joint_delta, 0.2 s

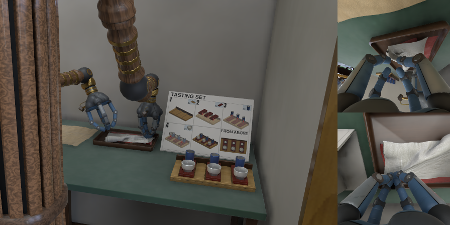R joints 4 30 -10 58 5 -88 -40, 753 -226 28, 0 0 -100, 71 70 0, 0, tips 0 -8 179, 11 0 180, 0 7 181, -11 -1 180. L joints -6 27 -9 64 38 -95 -135, 661 -36 82, -22 -52 -83, 82 37 -45, 30, tips 0 25 178, 24 0 178, 0 -25 178, -24 0 178. Torso joints 560. Base. Camera -776 -558 617, 95 14 -28, 17 -98 6

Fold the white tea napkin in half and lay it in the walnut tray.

R500501500496500502501500t500530479i458500465m500457466r542500466 L488474480560432502584498t500500500i500500501m500500501r499500501 B500500500
